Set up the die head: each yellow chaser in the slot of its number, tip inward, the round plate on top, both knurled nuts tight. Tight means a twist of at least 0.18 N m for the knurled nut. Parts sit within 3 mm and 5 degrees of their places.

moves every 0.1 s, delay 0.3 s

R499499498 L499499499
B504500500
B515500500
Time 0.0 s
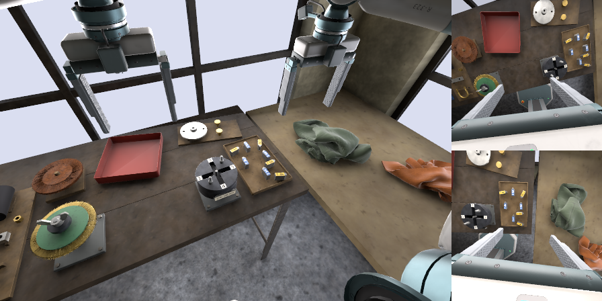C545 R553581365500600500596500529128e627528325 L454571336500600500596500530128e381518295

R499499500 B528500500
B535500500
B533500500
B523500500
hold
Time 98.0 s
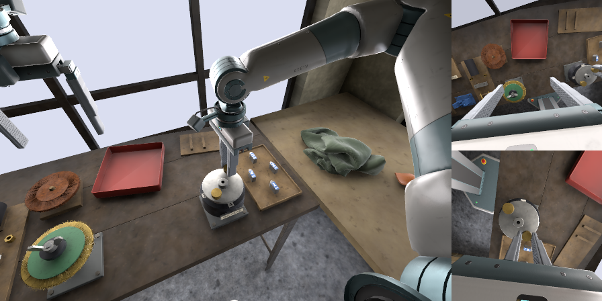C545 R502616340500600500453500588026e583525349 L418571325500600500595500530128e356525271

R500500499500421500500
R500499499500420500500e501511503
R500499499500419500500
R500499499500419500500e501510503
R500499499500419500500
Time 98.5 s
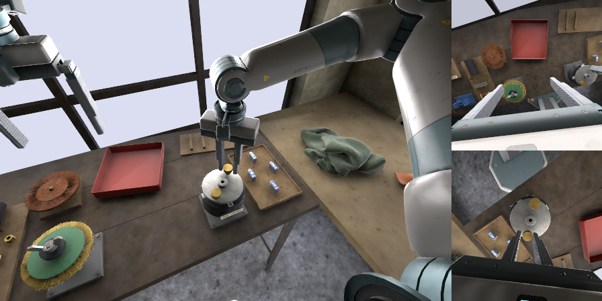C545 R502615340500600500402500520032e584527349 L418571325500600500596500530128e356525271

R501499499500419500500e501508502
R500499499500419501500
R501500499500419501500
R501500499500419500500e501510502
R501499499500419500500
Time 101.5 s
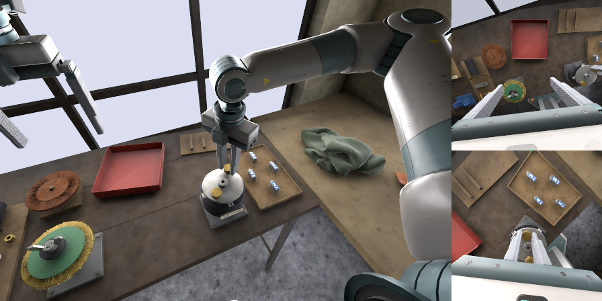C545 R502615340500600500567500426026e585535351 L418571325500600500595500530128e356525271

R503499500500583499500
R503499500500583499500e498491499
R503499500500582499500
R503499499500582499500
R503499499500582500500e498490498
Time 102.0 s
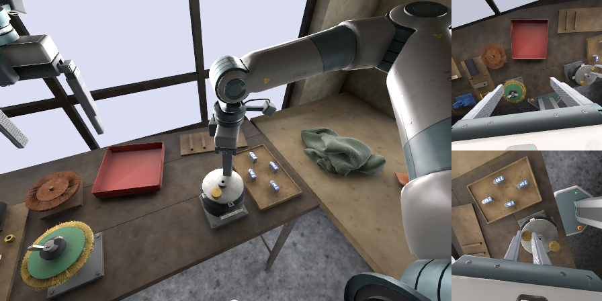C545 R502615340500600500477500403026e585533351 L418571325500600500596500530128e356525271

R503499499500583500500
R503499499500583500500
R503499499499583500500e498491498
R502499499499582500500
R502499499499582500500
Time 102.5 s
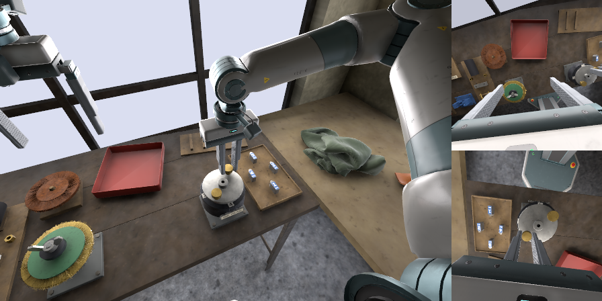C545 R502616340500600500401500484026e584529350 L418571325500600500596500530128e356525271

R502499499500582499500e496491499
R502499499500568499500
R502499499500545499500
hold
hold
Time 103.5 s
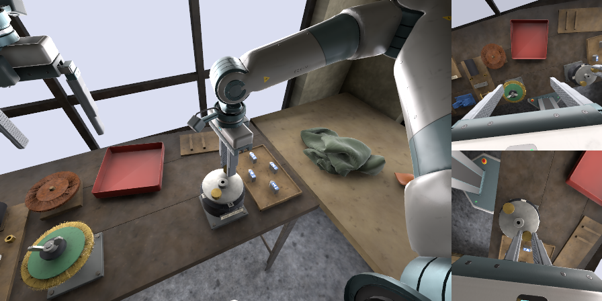C545 R502616340499600500452500588026e583526349 L418571325500600500596500530128e356525271

R501500499500435500500e501508502
R501500499500425500500
R500499499500421500500
R500499499500419500500e500509502
R500499500500419500500
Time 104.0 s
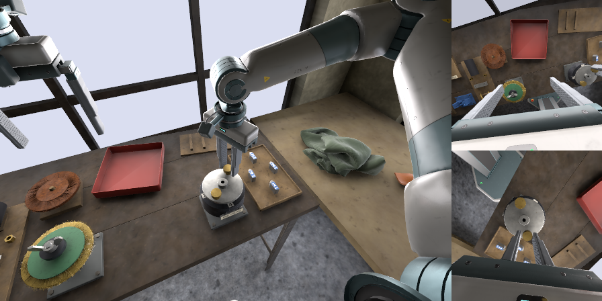C545 R502616340500600500413500550032e584527349 L418571325500600500595500530128e356525271

R500499499500419500500
R501499499500419500500e501509502
R501499499500419500500
R501499499500419501500
R500500499500419501500e501510502
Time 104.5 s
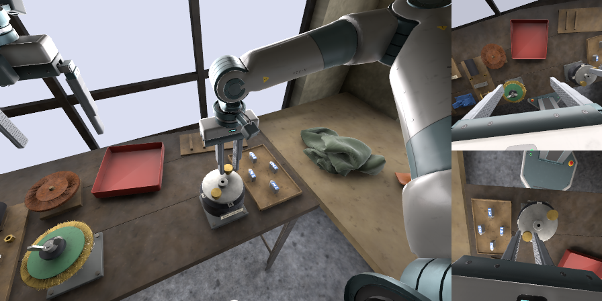C545 R502615340500600500409500457032e584530350 L418571325500600500595500530128e356525271

R501500499500419500500
R500499499500419500500
R500499499500419500500e500509502
R500500499500419500500
R501499500500419500500e501507501
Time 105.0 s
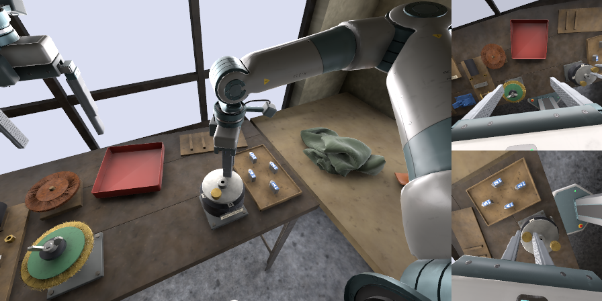C545 R502616340500600500504500400032e585534351 L418571325500600500596500530128e356525271

R501499499500418500500
R501499499500418500500e501506501
R500499499500419500500
R500499499500419500500
R500499499500419500500e500506501
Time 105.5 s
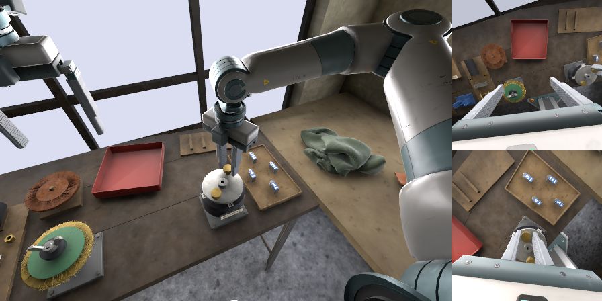C545 R502616340500600500585500447032e585536351 L418571325500600500595500530128e356525271

R501500499500419500500
R501500499500419500500
R501499499500422500489e500507501
R500499499500457500500
R501499500500504500500
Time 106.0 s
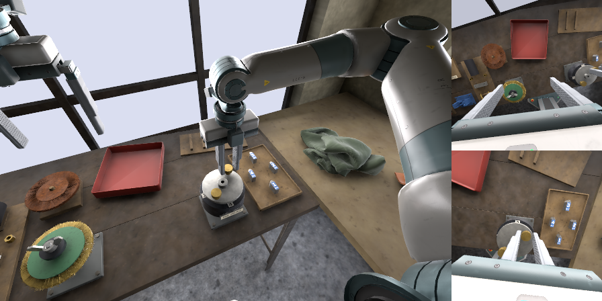C545 R502616340500600500587500549032e585538351 L418571325500600500595500530128e356525271

R501499500500545500500e499497500
R501499500501568500500
R501499500501577500494e498491499
R502499501500581500500
R502499501500582499500
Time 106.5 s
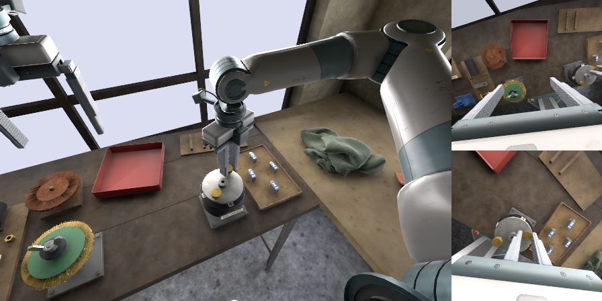C545 R502616340500600500574501567026e586540352 L418571325500600500596500530128e356525271

R502499501500582499500e498492499
R502499501500582499500
R503499501500582499500
R503499501500582499500
R503499501500583499500e498491499
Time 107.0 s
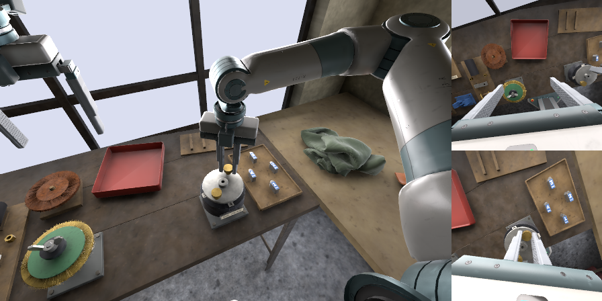C545 R502616340500600500595500470026e586537351 L418571325500600500595500530128e356525271

R503499500500583499500
R503499500500583499500
R504499500500582499500
R504499500500582499500e497491499
R504499499499582499500e497489498
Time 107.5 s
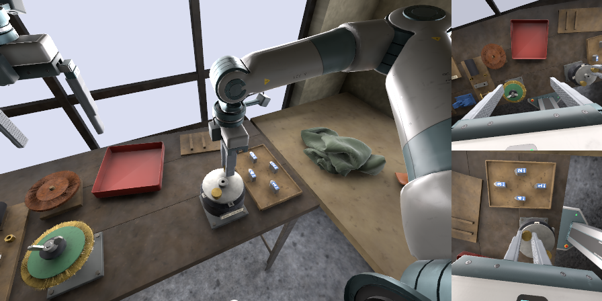C545 R502616340499600500520500402026e585535351 L418571325500600500596500530128e356525271

R504499499499583499500
R503499499499583499500
R503499499499583499500
R503499499499582499500e497492499
R503499499500582499500
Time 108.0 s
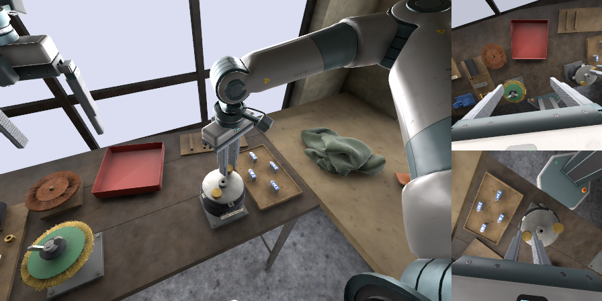C545 R502616340499600500423500436026e585531350 L418571325500600500595500530128e356525271

R503499499500582499500
R502499499500582499500e497491499
R502499499500582499500
R502499499500568500500
R502499499500545500500e497494499
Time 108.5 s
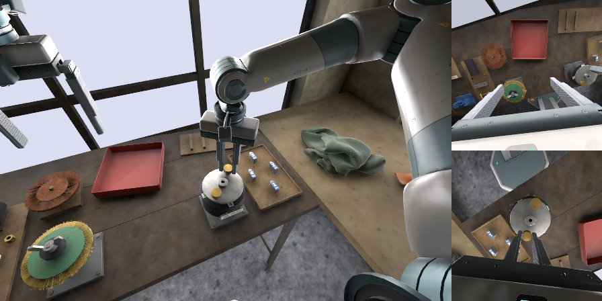C545 R502616340499600500407500536026e584528350 L418571325500600500596500530128e356525271

hold
hold
hold
hold
R501499499499497500510
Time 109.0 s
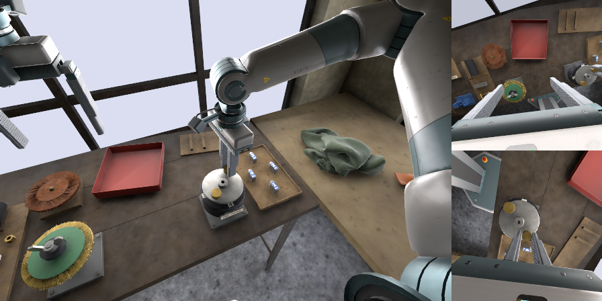C545 R502616340500600500451499587026e583526349 L418571325500600500596500530128e356525271

R501499499500477500506
R501499499500454500500
R501500499500435500500e500508502
R501500499500425500500
R500499499500421500500
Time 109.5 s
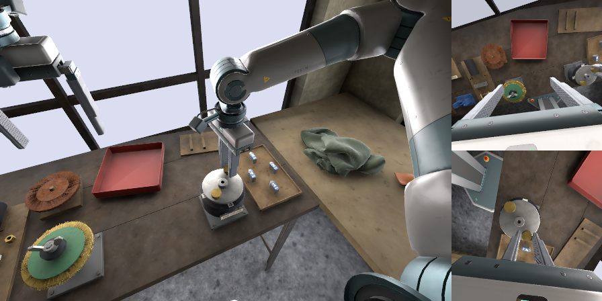C545 R502616340499600500443500582032e584526349 L418571325500600500596500530128e356525271

R500499499500419500500
R501499499501419500500e500509502
R500499499500419500500
R501499499501419500500
R501499499500419500500e500510502
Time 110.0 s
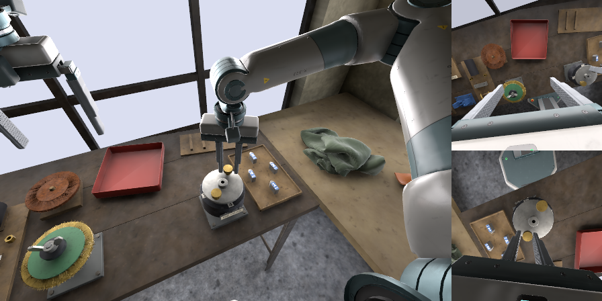C545 R502616340500600499401500488032e584530350 L418571325500600500596500530128e356525271

R500500499500419500500
R500500499500419500500e501509502
R501499499500419500500
R501499499500419500500e501507501
R501499499500419500500
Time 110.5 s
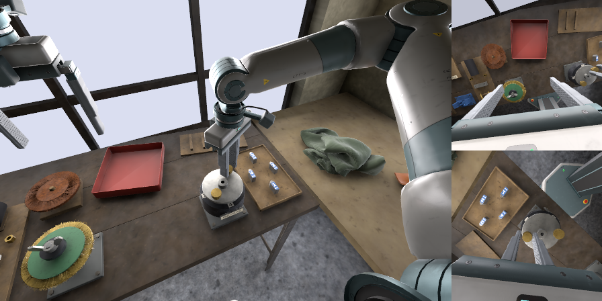C545 R502616340500600500453500412032e584533351 L418571325500600500596500530128e356525271

R500499499500419500500
R500499499500419500500e501506501
R500499499500419500500
R501500499500419500500
R501499499500419500500e500507501
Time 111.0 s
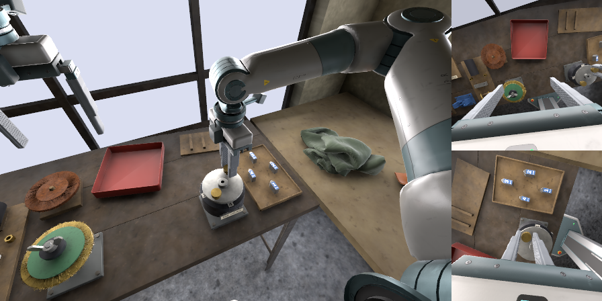C545 R502616340500600500563500423032e585536351 L418571325500600500595500530128e356525271

R501499499500418500500
R500499500500418500500
R500499499500419500500e500506501
R500500499500419500500
R500499499500422500489
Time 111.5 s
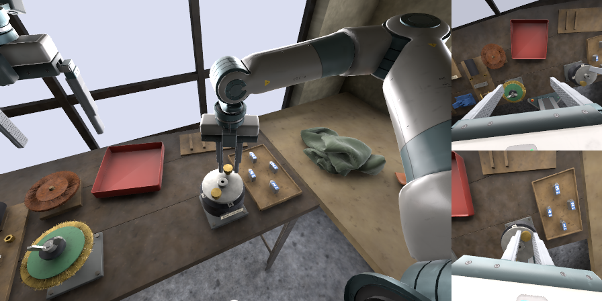C545 R502616340500600500600500508032e585538351 L418571325500600500596500530128e356524271

R500499499500457500500
R502499500500504500500e499499500
R502499500501545500500e499496500
R502499500500568500494
R502499500500577500500e499494499
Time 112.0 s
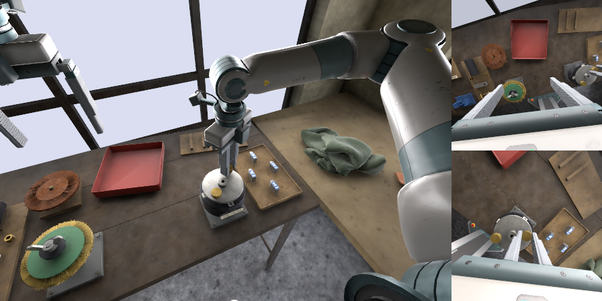C545 R502616340500600500557501582026e586540352 L418571325500600500596500530128e356524271

R502499500500581499500
R502499500500582499500
R502499500500582499500e498494500
R502499500500582499500
R503500500500583499500e498491499
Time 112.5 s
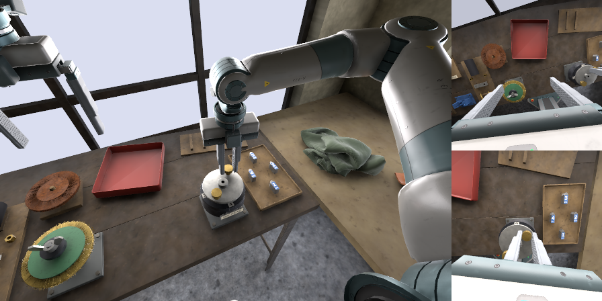C545 R502616340500600500599500512026e586539352 L418571325500600500595500530128e356525271

R503500500500583499500
R503500500500583499500
R503500500500583499500e498492499
R503500500500583499500
R503500500500583499500
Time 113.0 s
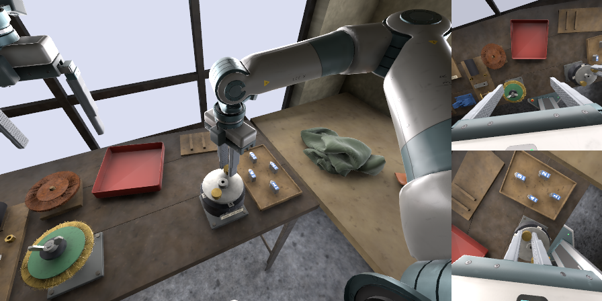C545 R502616340500600500550500413026e585536351 L418571325500600500596500530128e356525271

R503500500500582499500e498491499
R503500500500582500500
R503500499500582500500
R503500499499583500500e498491498
R503500499499583500500
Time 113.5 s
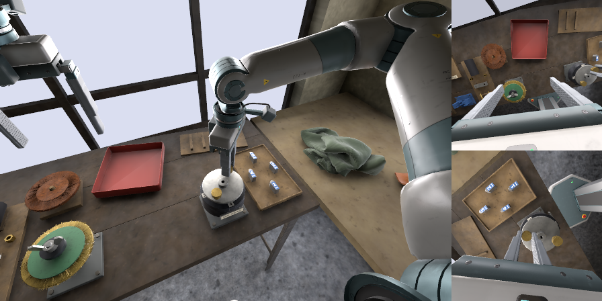C545 R502616340500600500448500415026e585532351 L418571325500600500596500530128e356525271

R503500499499583500500
R503500499500582499500
R503500499500582499500e497492499
R502500499500582499500
R502500499500583499500
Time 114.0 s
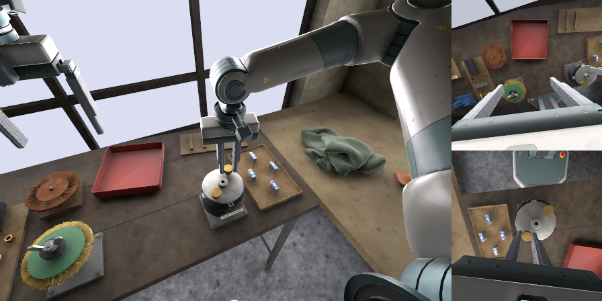C545 R502616340499600500400499505026e584529350 L418571325500600500596500530128e356525271

R502499499500568500500e497493499
R502499499499545500500
hold
hold
hold
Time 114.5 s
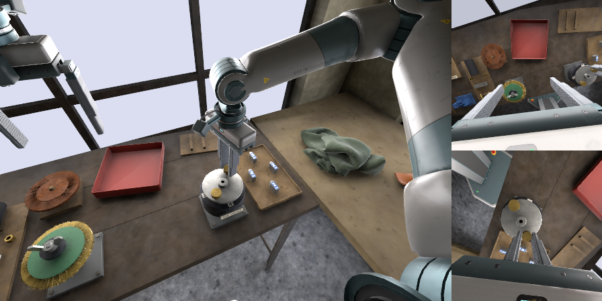C545 R502616340500600500442499581026e584527349 L418571325500600500596500530128e356525271

R502499499500502499500
hold
hold
R502499499500497499510
R502499499500477499506
R501499499500454500500e499505501
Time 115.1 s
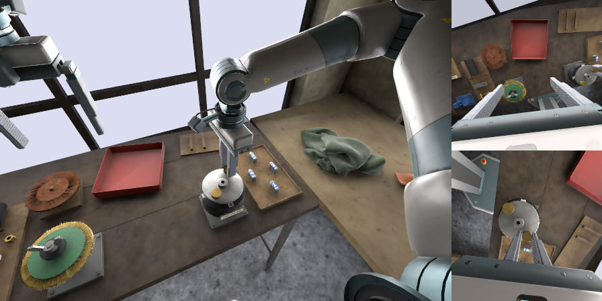C545 R502616340499600500452500588026e584526349 L418571325500600500596500530128e356525271

R500500499500434500500
R500500499500425500500
R500499499500421500500e501508502
R501499499500420500500
R501499499500419500500
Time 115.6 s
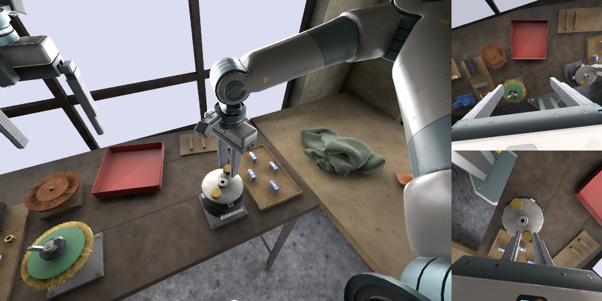C545 R502616340500600500425500566032e584527349 L418571325500600500595500530128e356525271

R501499499500419500500e501509502
R500499500500419501500
R500499500500419501500
R500500499500419501500e501509502
R501500499500418500500
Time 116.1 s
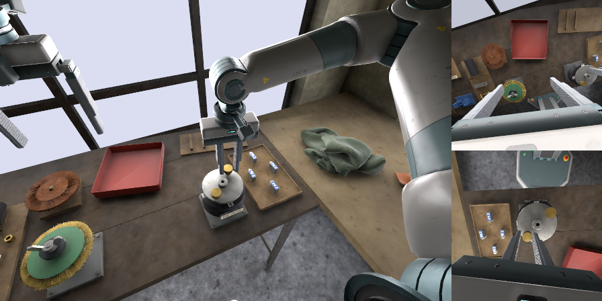C545 R502616340500600500409500458032e584531350 L418571325500600500596500530128e356524271

R501500499501418500500
R501499499500419500500e500509502
R500499499500419500500
R500499499500419500500e500506501
R500499499500419500500
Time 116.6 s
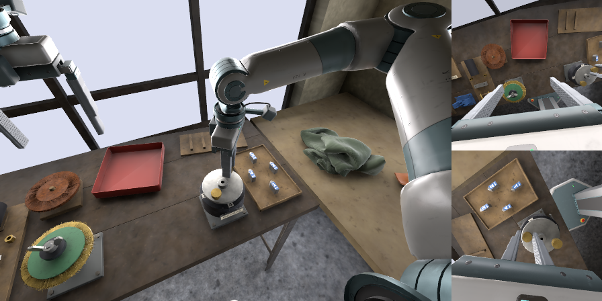C545 R502617340500600500484500401032e585534351 L418571325500600500596500530128e356525271

R501499499500419500500
R501499499500419500500e501507501
R501500499500419500500
R500499499500419500500
R500499499500419500500e500506501
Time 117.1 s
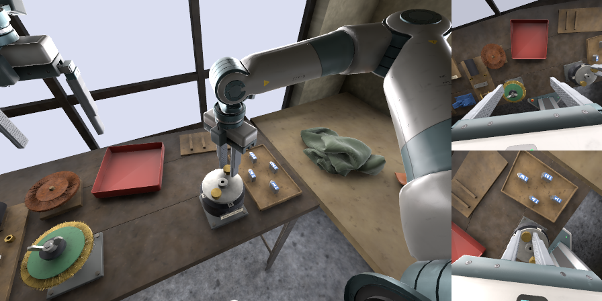C545 R502616340500600500585500447032e585537351 L418571325500600500595500530128e356525271

R500499499500419500500
R501500499500419500500
R501499499500422500468e500506501
R501499499500457500500
R500499499500504500500
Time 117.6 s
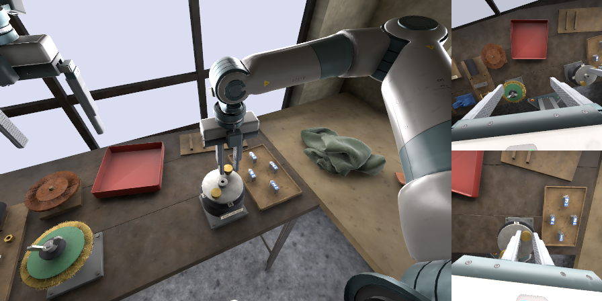C545 R502616340500600500587500548032e585539351 L418571325500600500595500530128e356524271

R501499500500545500500e499497500
R501499500500568500500
R501499500500578500500
R502499501500581500500e499494499
R502499501500583500500
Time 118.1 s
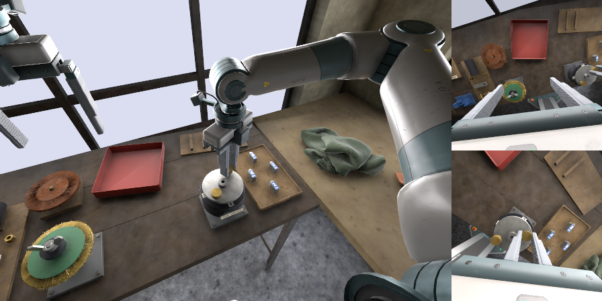C545 R502616340500600500574500567026e586540352 L418571325500600500596500530128e356525271

R502499501500583499500e498491499
R502499501500583499500
R503499501500583499500
R503499501500583499500e498492499
R503499501500583499500
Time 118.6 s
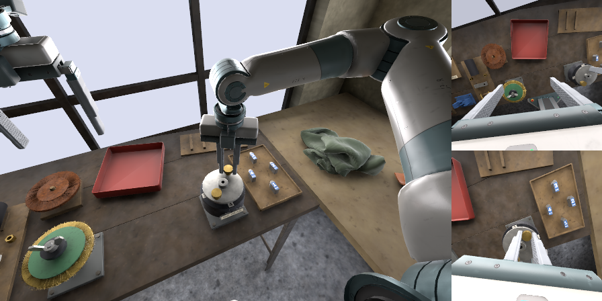C545 R502617340500600500598500480026e585538352 L418571325500600500595500530128e356525272

R503499500500583499500
R503499500500583499500e498491499
R503499500500583499500
R503499500500583499500
R504499499499583499500e498492499
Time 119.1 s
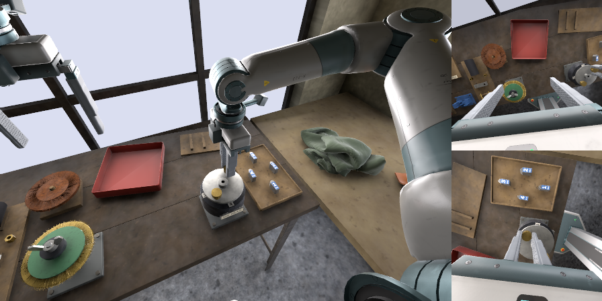C545 R502616340499600500519500402026e585535351 L418571325500600500596500530128e356525271

R503499499499583500500e498493499
R503499499499583500500
R503499499499583500500e498491498
R503499499499583500500
R503499499499583500500
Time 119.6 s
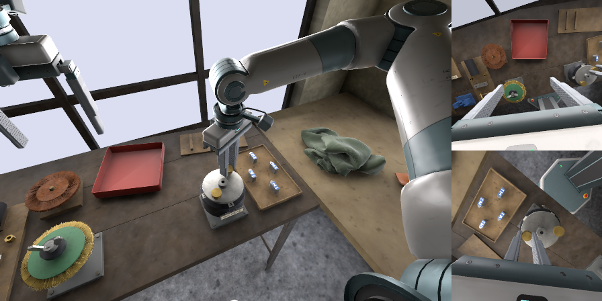C545 R502617340500600500430500429026e585532351 L418571325500600500596500530128e356525271

R503499499500583500500
R502499499500582500500e497493499
R502499499500564500500
R502499499500541500500
hold
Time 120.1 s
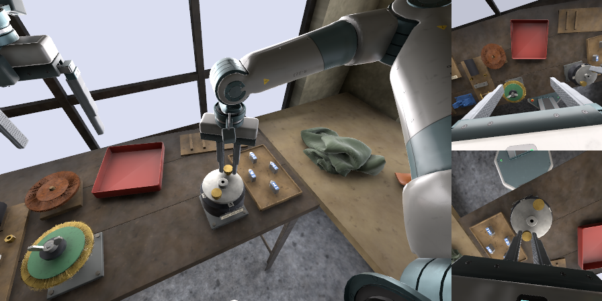C545 R502617340500600500408500538026e584529350 L418571325500600500595500530128e356525271

hold
hold
hold
R502499499500502500510
hold
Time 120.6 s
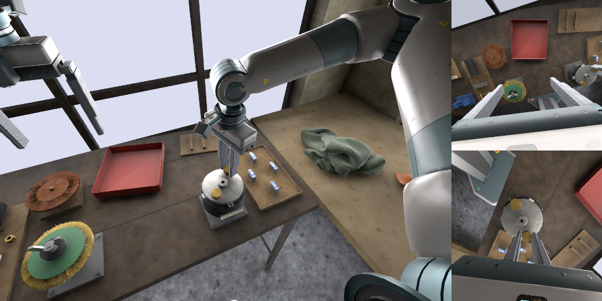C545 R502617340500600500433500574026e584528350 L418571325500600500596500530128e356525271

R501499499
hold
hold
R500496499
R500491499
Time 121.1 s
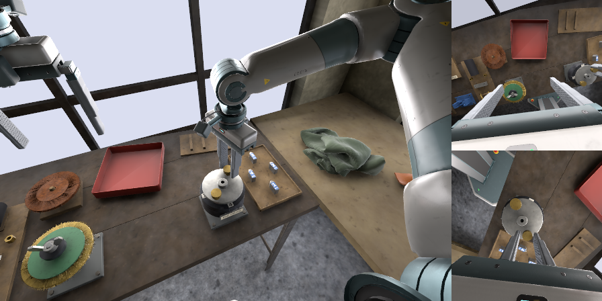C545 R502617340500600500434500575036e584528350 L418571325500600500595500530128e356525271

R501477499
R502462499500499500500e505479492
R511448497500495500500e515472486
R522440495500489500500
R536439492500482500500
R547444491500477500500
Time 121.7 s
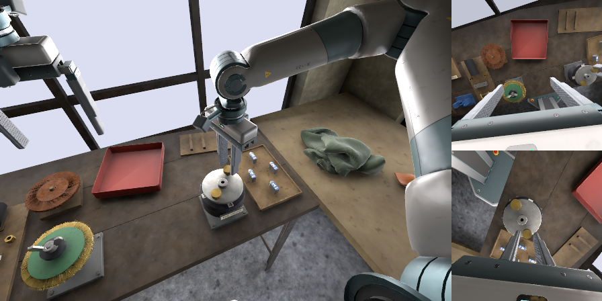C545 R502610340500600500434500575036e586522347 L418571325500600500596500530128e356525271

R544457491500479499500
R534472493500484499500
R520485496499490499500
hold
R504497499
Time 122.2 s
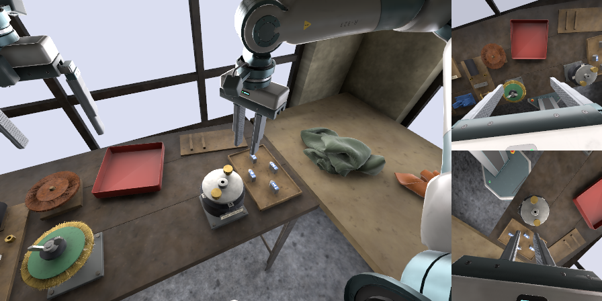C545 R514590338499600500420499560036e599516340 L418571325500600500596500530128e356525271

hold
hold
hold
hold
hold
